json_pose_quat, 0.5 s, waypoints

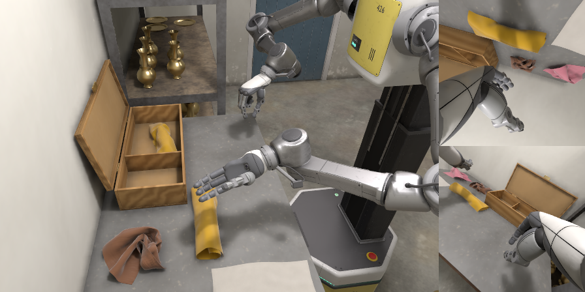R 481 -29 132, 9 19 -98, 97 21 13, 8, tips 16 33 134, 16 68 136, 7 47 80, -11 43 71. L 659 414 208, 76 62 17, -55 50 67, 83, tips 11 -2 134, 25 -100 136, 7 -101 135, -11 -104 132. Base. Camera 709 925 742, -9 -78 -61, -99 12 0
{"right": {"position": [0.481, -0.029, 0.132], "rotation": [0.026, -0.618, -0.779, -0.104], "gripper": 0.008, "thumb": [0.016, 0.033, 0.134], "index": [0.016, 0.068, 0.136], "middle": [0.007, 0.047, 0.080], "ring": [-0.011, 0.043, 0.071]}, "left": {"position": [0.659, 0.414, 0.208], "rotation": [0.577, 0.021, 0.644, 0.501], "gripper": 0.083, "thumb": [0.011, -0.002, 0.134], "index": [0.025, -0.100, 0.136], "middle": [0.007, -0.101, 0.135], "ring": [-0.011, -0.104, 0.132]}, "base": [0.000, 0.000, 0.000]}

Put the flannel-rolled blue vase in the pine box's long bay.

{"right": {"position": [0.481, -0.029, 0.131]}, "left": {"position": [0.644, 0.425, 0.188], "rotation": [0.475, -0.206, 0.765, 0.382], "gripper": 0.087, "thumb": [0.010, 0.001, 0.134], "index": [0.024, -0.103, 0.135], "middle": [0.007, -0.103, 0.135], "ring": [-0.011, -0.103, 0.132]}}
